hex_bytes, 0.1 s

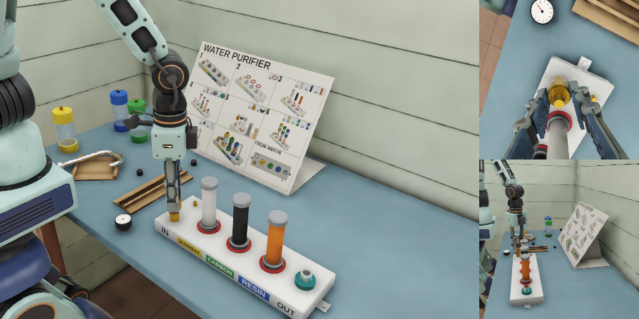R -117 536 717, 0 100 1, -2 -1 100, 30. Base. Camera 1471, 2 52 85, 100 -4 0

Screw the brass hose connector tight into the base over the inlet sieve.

8077FD815800800800DAB800800800
